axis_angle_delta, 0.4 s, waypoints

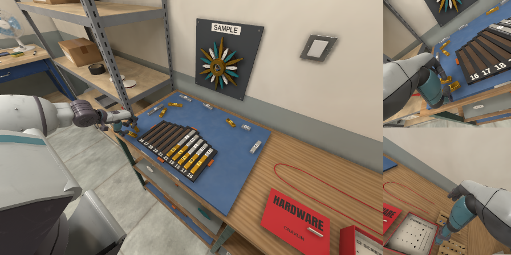R 556 -414 320, 0 0 -100, 100 0 0, 119, tips 21 -14 152, 30 130 154, 6 130 155. L 392 659 54, 12 1 -99, -98 -14 -12, 9, tips 24 -38 133, 26 -79 136, 9 -55 93. Base. Head 39 44. Camera 167 51 619, 56 45 -70, 63 -78 0

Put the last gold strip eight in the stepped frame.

right position: 0.1 0.0 0.0; rotation: -0.89 0.46 -0.02 0.1
left position: -0.2 0.2 -2.3; rotation: 0.11 -0.18 0.98 2.3; gripper: 0.9; thumb: 0.0 -0.1 0.0; index: 0.0 0.1 0.0; middle: 0.0 0.0 0.0
base: 0.0 0.0 0.0
